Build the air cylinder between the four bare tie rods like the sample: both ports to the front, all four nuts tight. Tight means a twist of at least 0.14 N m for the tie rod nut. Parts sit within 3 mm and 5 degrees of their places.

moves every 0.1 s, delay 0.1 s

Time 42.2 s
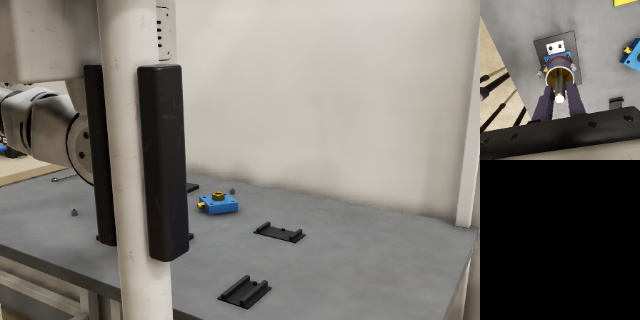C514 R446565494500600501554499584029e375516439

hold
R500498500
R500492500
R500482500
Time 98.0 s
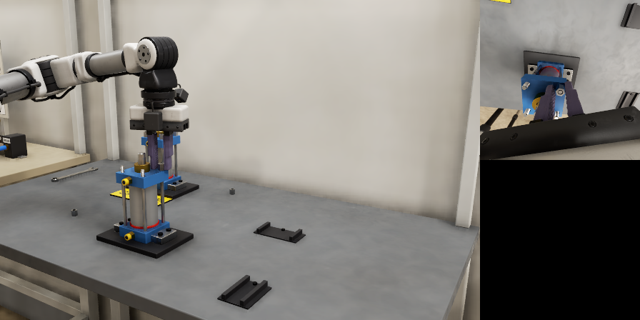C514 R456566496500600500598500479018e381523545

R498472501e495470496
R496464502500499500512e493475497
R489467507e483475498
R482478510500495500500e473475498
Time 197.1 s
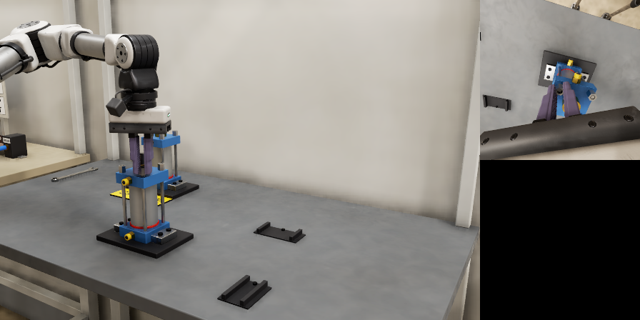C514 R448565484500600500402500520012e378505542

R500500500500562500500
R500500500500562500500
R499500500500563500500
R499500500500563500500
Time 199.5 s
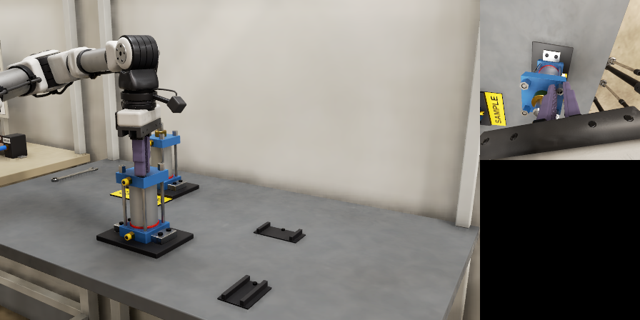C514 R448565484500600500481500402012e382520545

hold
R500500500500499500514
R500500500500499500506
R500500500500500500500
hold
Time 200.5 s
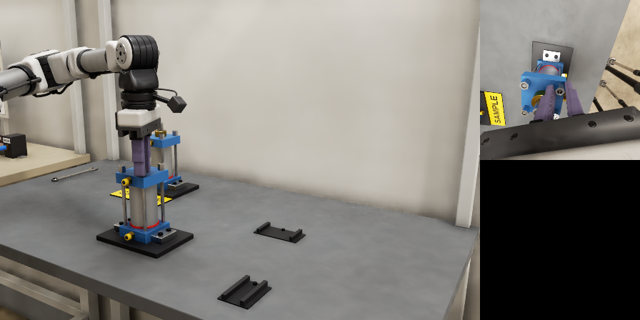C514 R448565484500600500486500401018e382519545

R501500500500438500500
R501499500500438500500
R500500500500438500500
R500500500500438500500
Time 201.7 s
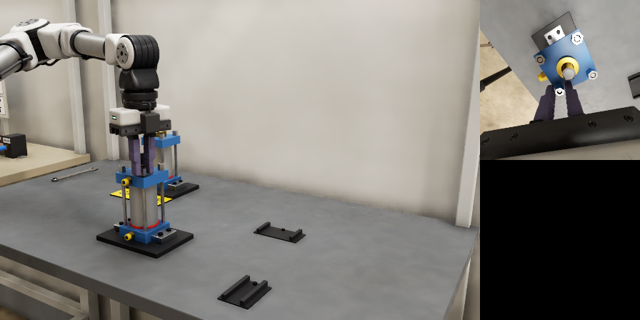C514 R448565484500600500567500575018e378502542

R500500500501438500500e499495499
R500500500500437500500e500501500
R500500500500437500500e499498500
R500500500500438500500e500505502
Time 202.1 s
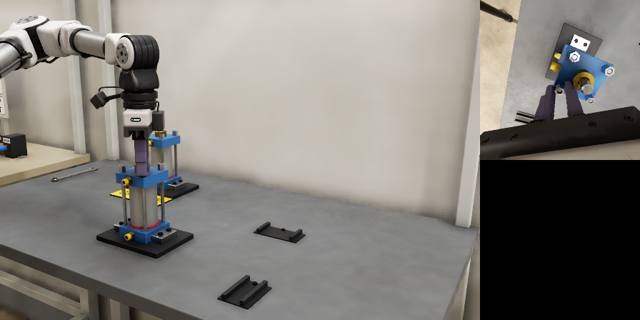C514 R448565484500600500486500599018e378501541

R500500500501438500500e500497499
R500500500500438500500e500503501
R500500500500437500500e499498499
R500500500500437500500e501505501
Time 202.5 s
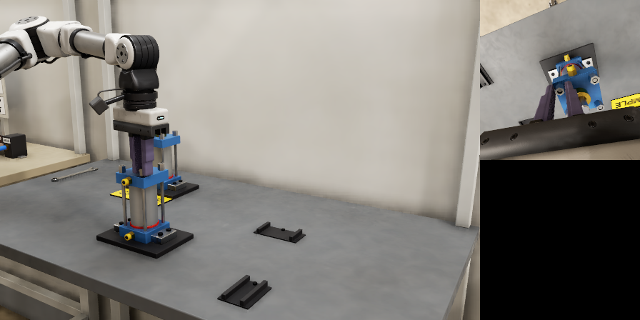C514 R448565484500600500415500553018e378502541

R500500500501438500500e500499500
R500500500500451500482
R500500500500474500500
hold
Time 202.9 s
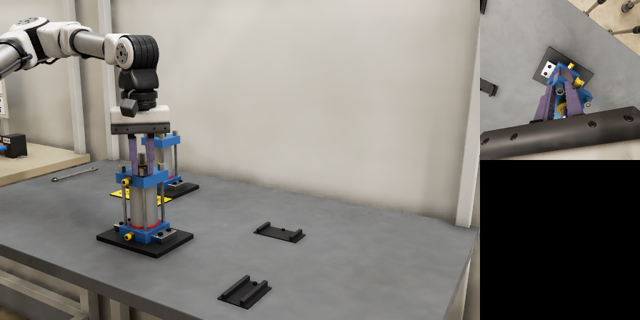C514 R448565484501600500403500474018e378501541

hold
hold
hold
hold
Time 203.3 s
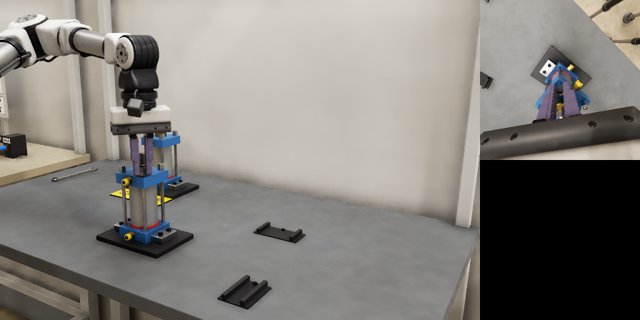C514 R448565484500600500405500468012e377500541

hold
R500500500500524500500
R500500500500548500500
R500500500500561500500e505525507
R500500500500562500500
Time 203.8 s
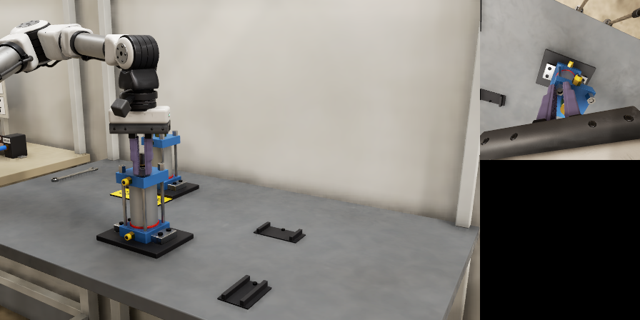C514 R448565484500600500400500509012e378503542

R500500500500562500500
R500500500500562500500
R500500500500562500500
R500500500500563500500e504522504
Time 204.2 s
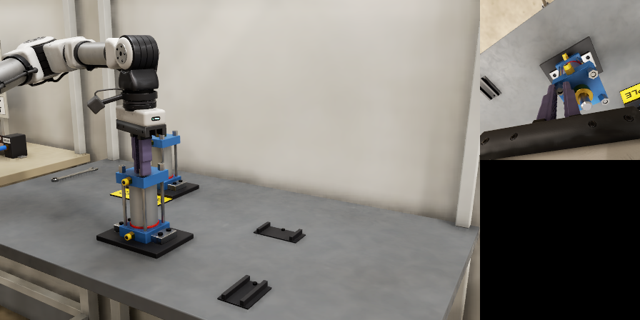C514 R448565484500600500443500582012e380512544

R500500500500563500500
R500500500500562500500
R500500500500562500500e500501500
R500500501500562500500
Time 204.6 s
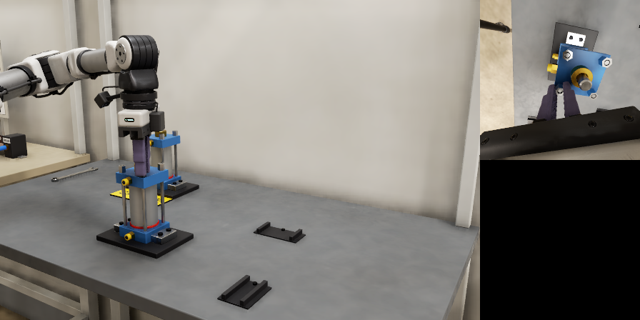C514 R448565484501600500526500597012e382520545

R500500501500562500500e500502500
R500500501500563500500e498496500
R500500500500563501500
R500500500500562501500
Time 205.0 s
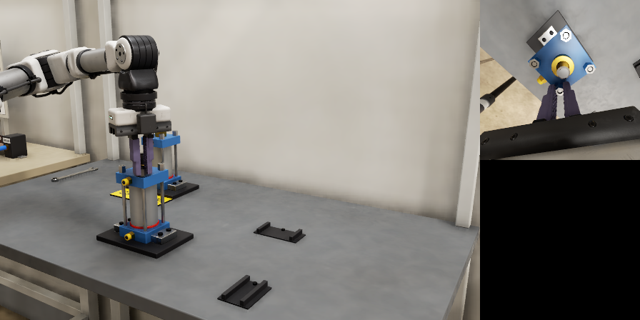C514 R448565484501600500591499542012e382520545

R500500501500562500500e499499500
R500500501500562500500e498496500
R500500501500562500500e501500499
R500500501500562500500e498496500
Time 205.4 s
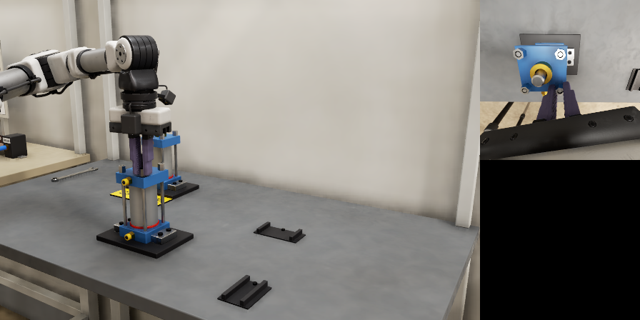C514 R448565484501600500591499458012e382520545

R500500500500563500500
R500500500500563500500e502505500
R500500501500562500500e499498500
R500500501500558500500e498495500
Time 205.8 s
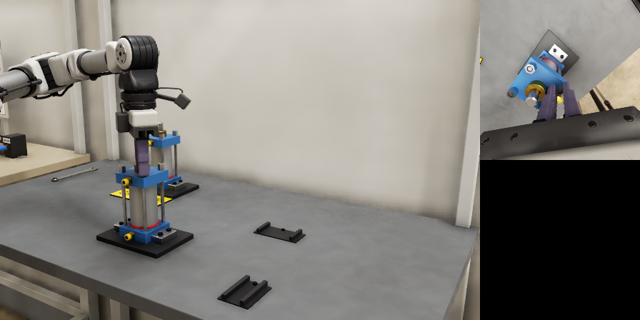C514 R448566484501600500525500403012e382521545

R500500501500538500500
R500500501500516500500
hold
hold
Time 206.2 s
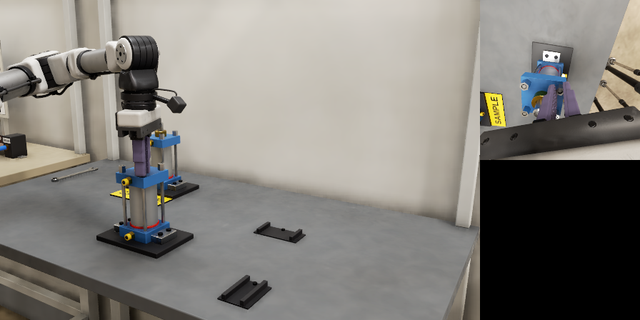C514 R448566484501600500481500402012e382520545

R500500500500499500514
R500500500500499500506
hold
hold
R500500501501496500500
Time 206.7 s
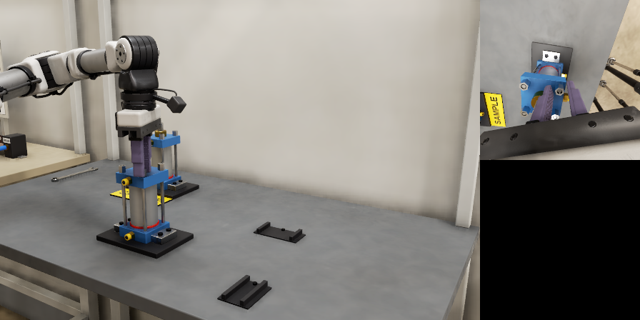C514 R448566483501600500481500402026e382520545

R500500502501476500500
R500500501500454500500
R500500500500440500500
R500500499500438500500
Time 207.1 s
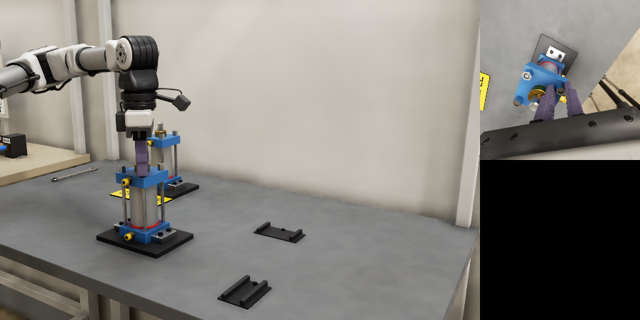C514 R448566484500600500523500403018e381517545

R500500499500438500500
R500500500500438500500
R500500500500437500500
R500500500500437500500
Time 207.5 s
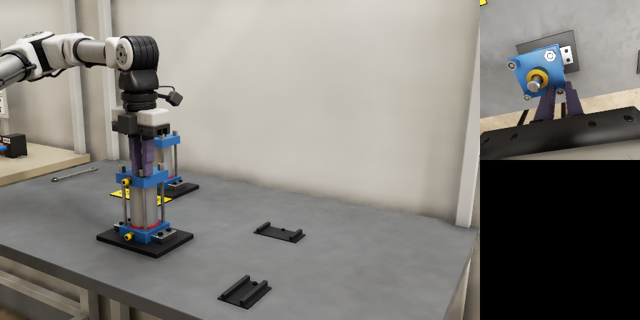C514 R448566484500600500589500455018e380509543

R500500500500438500500
R500499500500438499500e496491498
R500499500500438499500e497495499
R500500500500438500500e500500500
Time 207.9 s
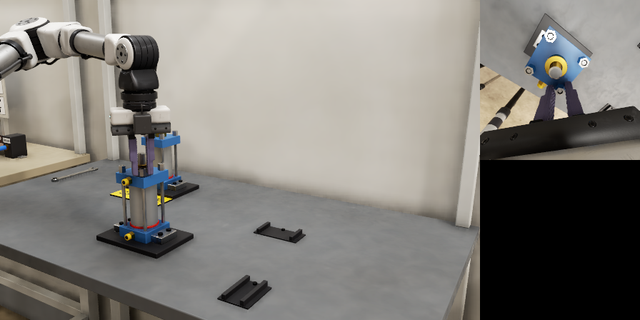C514 R448565484501600500592499539018e378502541

R500500500500438500500e501499499
R500501500500437500500e501504501
R500500500500437500500e500502501
R500500500500438500500e500498499
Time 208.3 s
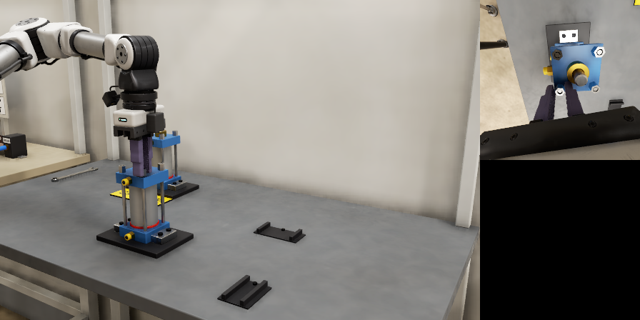C514 R448566484500600500529500596018e378502541

R500500500500438500500e500500500
R500500500500438500500e498496499
R500500500500438500500e501502500
R500500500501438500500e500498499
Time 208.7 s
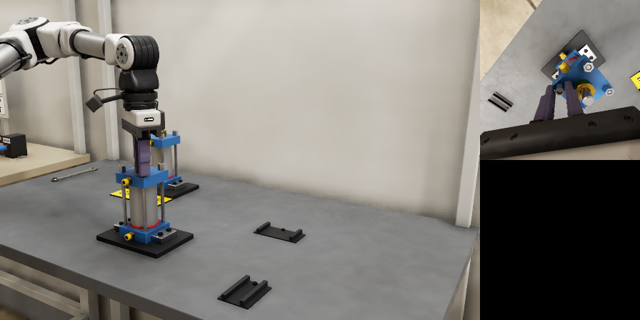C514 R448566484500600500445501584018e378502541

R501500500501437500500e503505501
R500500500500437500500e500498499
R500500500500438500500e498492498
R500500500500442500482e499497499
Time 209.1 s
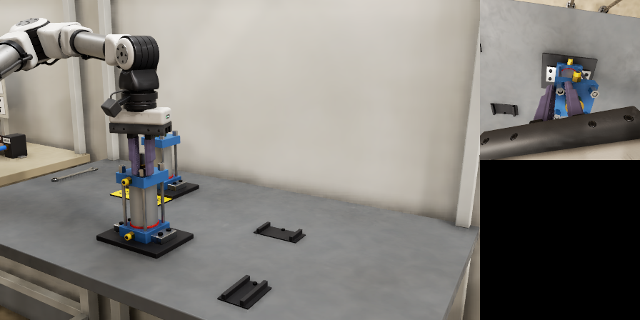C514 R448566484500600500401500512018e378502541

R500500500500462500500
R500500500500484500500e501505502
hold
hold
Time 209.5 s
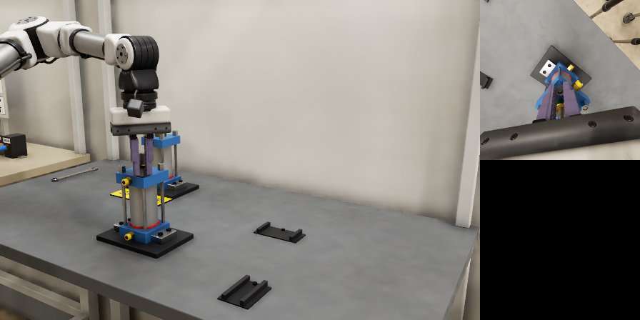C514 R448566484500600500406500467012e378501541

hold
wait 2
R500500500500524500500
R500500500500548500500
R500500500500561500500
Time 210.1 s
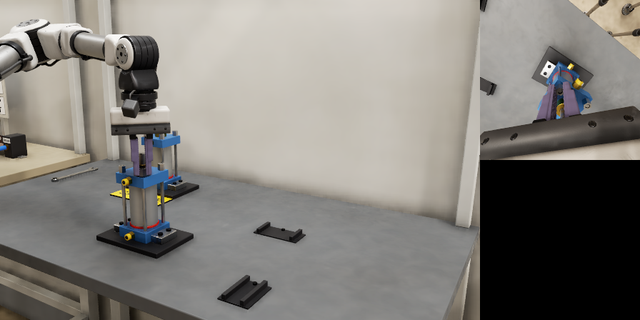C514 R448566484500600500401500488012e378503542

R500500500500562500500e505523505
R500500500500563500500
R500500500500563500500
R500500500500562500500
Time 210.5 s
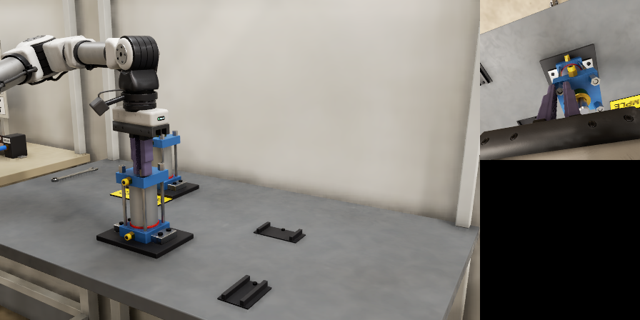C514 R448566484500600500427500568012e380512544

R500500500500562500500e505522503
R500500500500562500500
R500500500500562500500e502513502
R500500500500562500500e499498500
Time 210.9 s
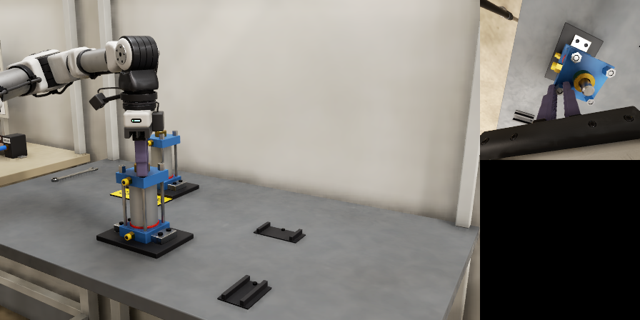C514 R448566484501600500505500600012e382520545

R500500500500563500500
R500500501500563501500e500499500
R500500501500562501500e499496500
R500500501500562500500
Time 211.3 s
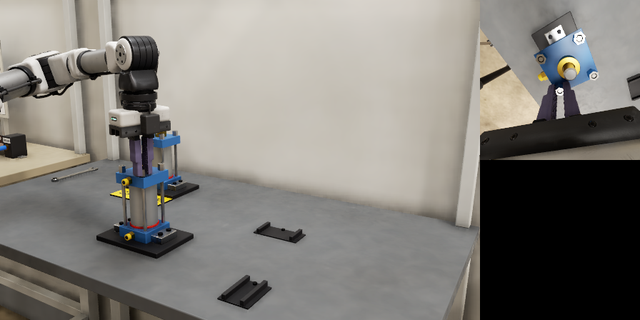C514 R448566484500600500580500560012e382520545

R500500501500562500500e501504500
R500500501500563500500e498495500
R500500501500562500500
R500500501500562500500
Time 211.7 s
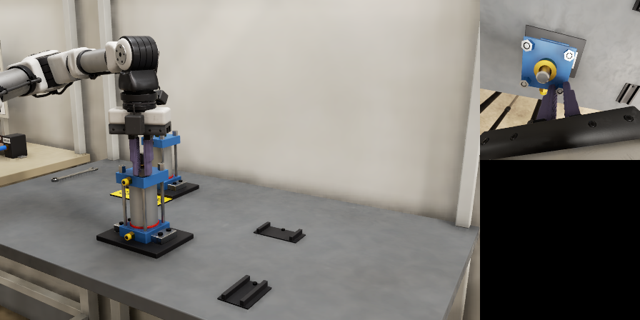C514 R448566484501600500597499478012e382520545

R500500501500562500500e500497499
R500500501500563500500
R500500501500562500500e499498500
R500500501500562500500e500496499
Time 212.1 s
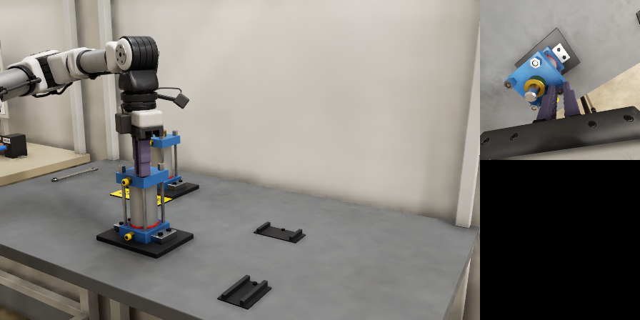C514 R448566484500600500546500411012e382520545

R500500501500558500500
R500500501500538500500
R500500501500516500500
hold
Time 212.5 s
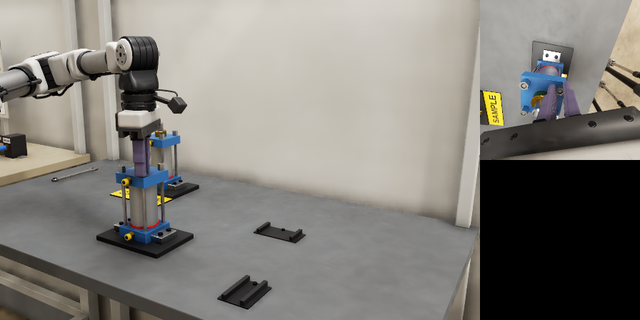C514 R448566484500600500482500402012e382521545

hold
R500500500500499500514
R500500500500499500506
hold
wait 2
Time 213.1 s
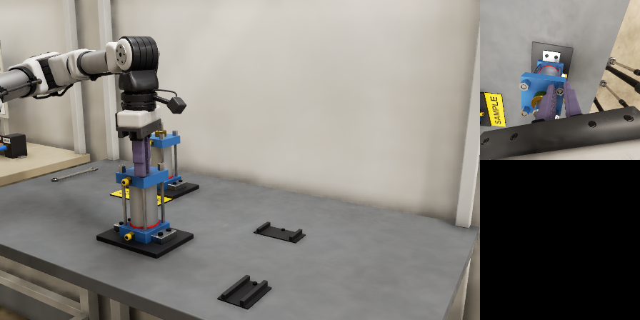C514 R448566484500600500481500402021e382521545

hold
R500500500500496500500
R500500500500476500500
R500500500500454500500
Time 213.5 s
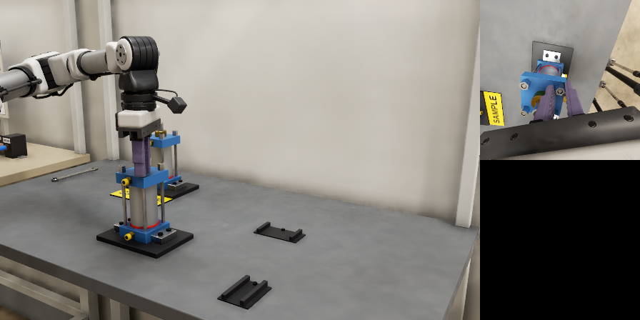C514 R448566484500600500486500401018e382521545

R500500500500441500500
R500500500500438500500
R500500500500437500500
R500500500500438500500
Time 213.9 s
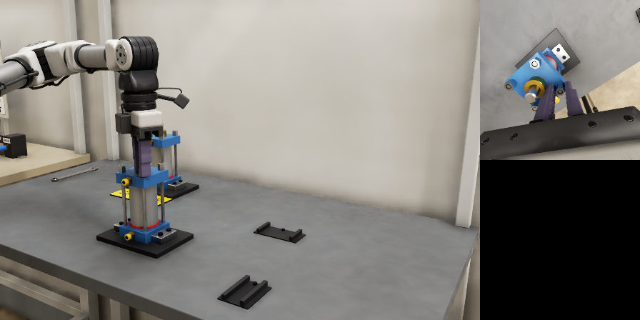C514 R448566484501600500562500421018e380515544

R500499500500438500500
R500499500500438500500
R500500500500437500500e495474493
R500500500500437500500e497486496
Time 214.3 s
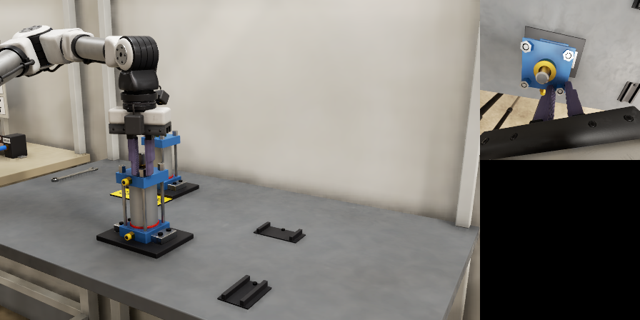C514 R448566484500600500600500497018e379506543

R500500500500438500500e499495498
R500500500500438500500e500498499
R500500500500438500500e500500500
R500500500500438500500e500501500
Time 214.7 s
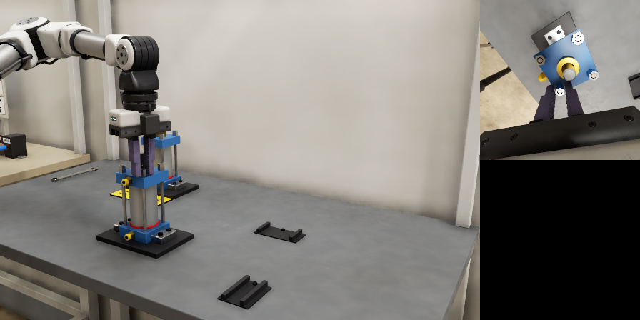C514 R448566484500600500567500575018e378502541

R500500500500438500500e500503501
R500500500500437500500e499496499
R500500500501437500500e501502501
R500500500501438500500e500498499
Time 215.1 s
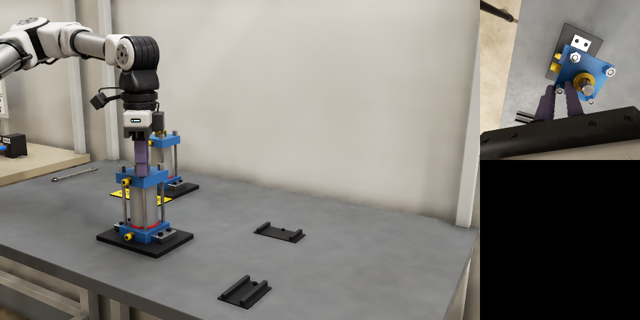C514 R448566484500600500485500599018e378502541

R501500500500438500500e500503501
R500500500500438500500e499498500
R500500500500438500500e501504501
R500500500501438500500e500500500
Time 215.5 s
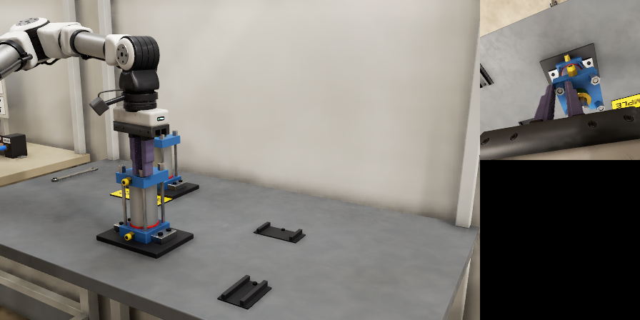C514 R448566484500600500415500553018e378502541

R500500500501437500500
R500500500500441500482
R500500500500462500500
R500500500500484500500
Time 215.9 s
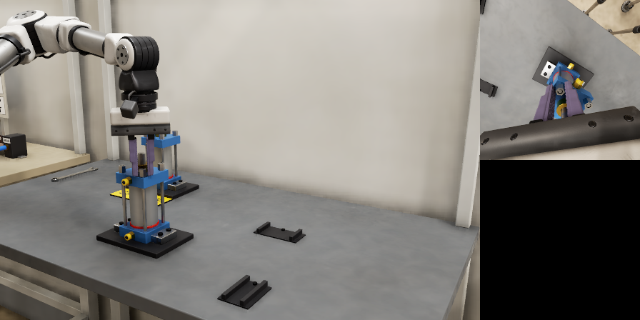C514 R448566484500600500404500473016e377498540

R500500500
hold
hold
R500500500500524500500e502513505
R500500500500547500500
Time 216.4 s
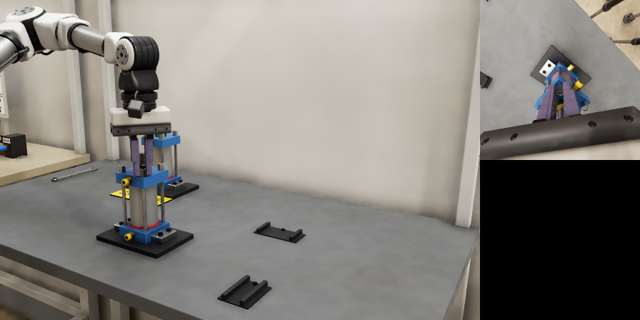C514 R448566484500600500406500467012e377496539

R500500500500560500500
R500500500500560500500
R500500500500560500500
R500500500500560500500e505524506
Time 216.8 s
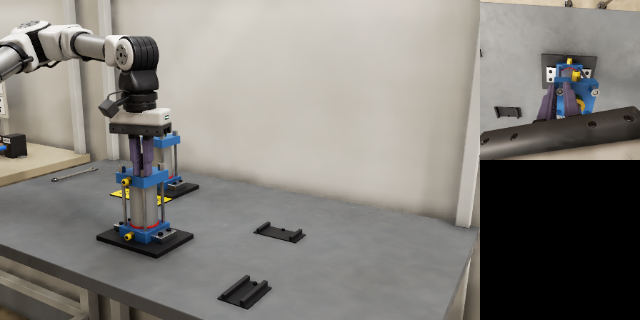C514 R448566484500600500408500538012e378505542

R500500500500561500500
R500500500500561500500
R500500500500560500500
R500500500500560501500
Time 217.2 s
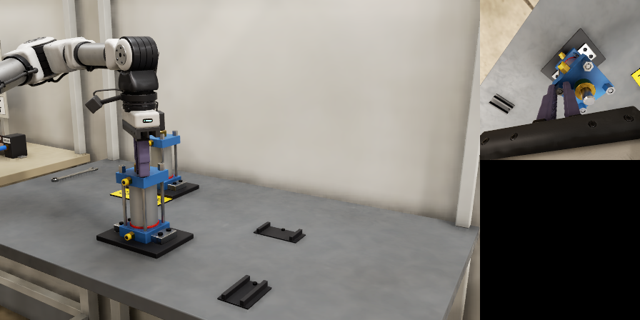C514 R448566484501600500468500595012e380513544

R500500500500560501500e506520502
R500500500500560501500
R500500500499560500500e500503500
R500500500499560500500e497495500
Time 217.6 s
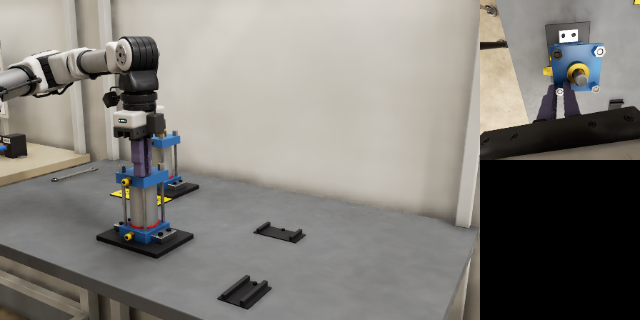C514 R448566484500600501549499587012e382521545

R500500500500560500500
R500500501500561500500e499499500
R500500500500561500500e499498500
R500500500500559500500
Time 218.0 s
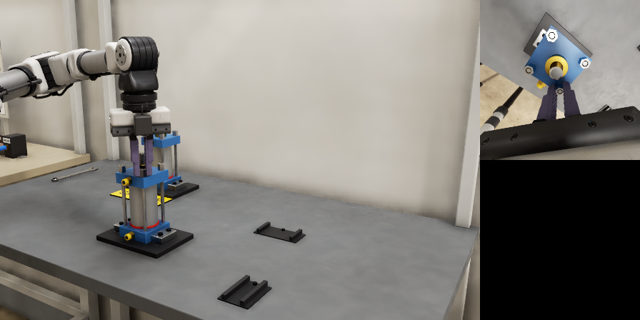C514 R448566484501600500598499521012e382520545

R500500500500552500500
R500500500500544501500e499493500
R500500500500539500500
R500500501500537500500
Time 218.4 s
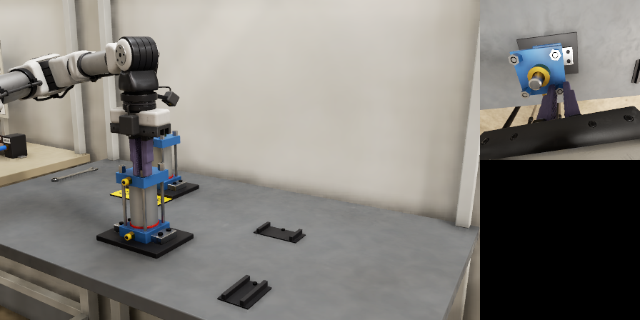C514 R448566484500600500587500450012e382521545

R500500501500529500500
R500500500500520500500
R500500500500492500500
hold
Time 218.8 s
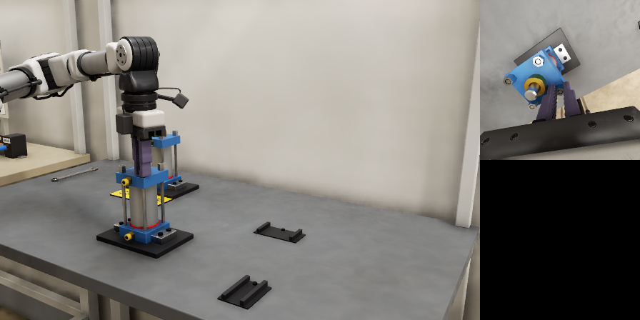C514 R448566484501600500560499420013e382522545

hold
hold
hold
R500500500500512500500
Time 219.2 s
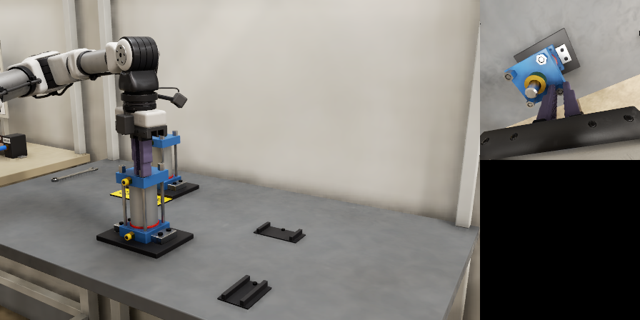C514 R448566484501600500570499428012e382521545

R500500500500524500500
R500500500500531500500e499497500
R500500500500496500500e500499500
hold
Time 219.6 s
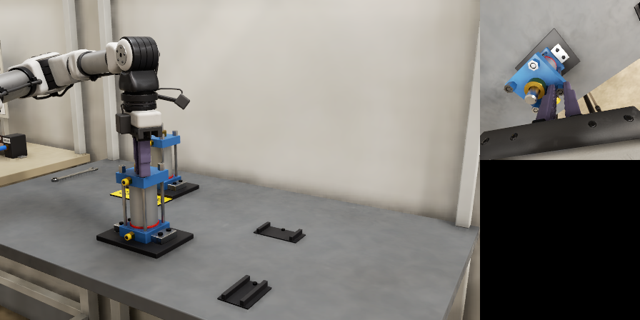C514 R448566484501600500546499411014e382521545

hold
hold
hold
R500500500500514500500
R500500500500527500500e499497500
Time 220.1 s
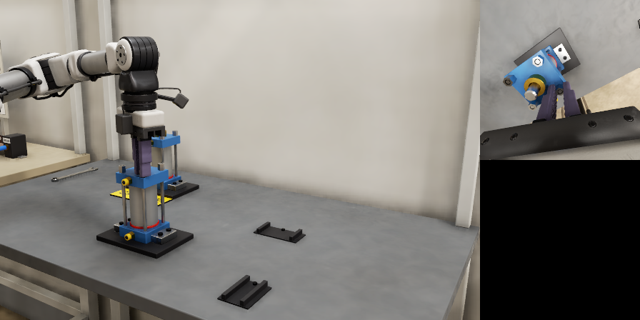C514 R448566484501600500561499421013e382521545

R500500500500535500500e498490499
R500500500500533500500
R500500500500521500500
R500500500500509500500
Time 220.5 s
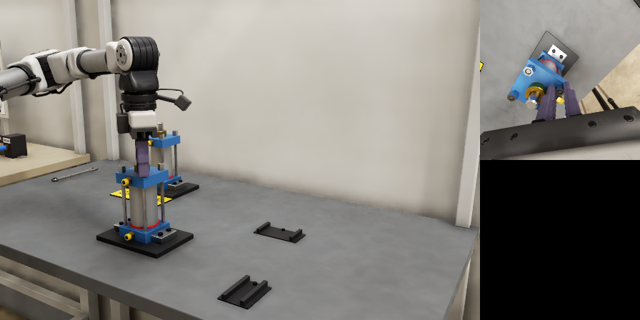C514 R448566484500600500525500403014e382520545

hold
hold
R500500500500515500500
R500500500500530500500
